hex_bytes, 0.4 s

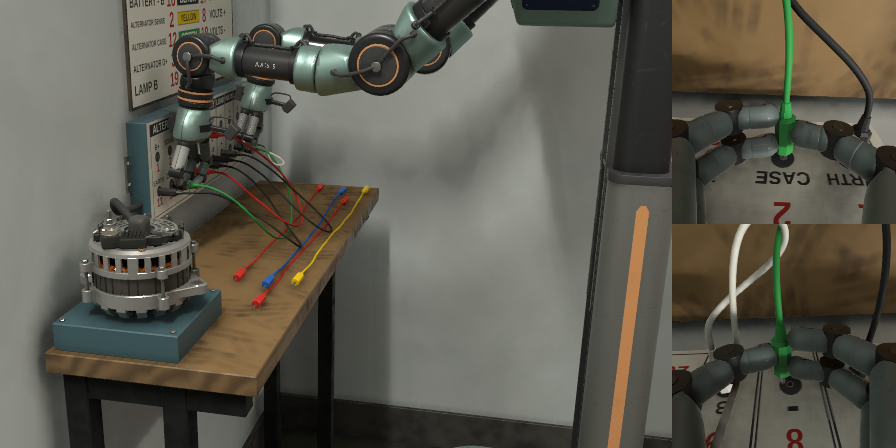R -183 370 1695, -20 98 2, -19 -2 -98, 6, tips 0 -13 130, 12 10 131, -12 10 131. L -257 371 1388, -14 99 4, -23 0 -97, 7, tips 0 12 128, 12 -11 130, -12 -11 130. Base. Camera 501, 0 30 95, 100 -1 0

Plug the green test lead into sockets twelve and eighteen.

7EE82F7F981D8857E3FFF800800800800800800800800800800800800800800800FFF8008008008008008008008008008007FF7FD
